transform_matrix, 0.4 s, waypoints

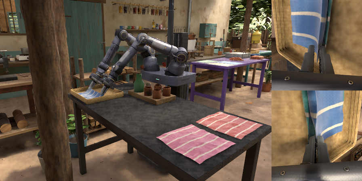R 662 -258 40, 64 0 -77, 77 0 64, 2. L 664 -51 40, 64 -1 -77, -77 0 -64, 9. Base. Camera 1360 1258 480, -59 -76 -27, -79 62 -1
right matrix: 0.002 0.768 0.641 0.662 1.000 -0.001 -0.001 -0.258 0.000 0.641 -0.768 0.040; gripper: 0.002
left matrix: -0.007 -0.766 0.643 0.664 -1.000 0.001 -0.009 -0.051 0.006 -0.643 -0.766 0.040; gripper: 0.009
base: 0.000 0.000 0.000

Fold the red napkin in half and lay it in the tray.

right matrix: 0.001 0.766 0.643 0.662 1.000 -0.001 -0.001 -0.258 0.000 0.643 -0.766 0.040; gripper: 0.016
left matrix: -0.007 -0.767 0.642 0.664 -1.000 0.005 -0.006 -0.052 0.001 -0.642 -0.767 0.040; gripper: 0.016
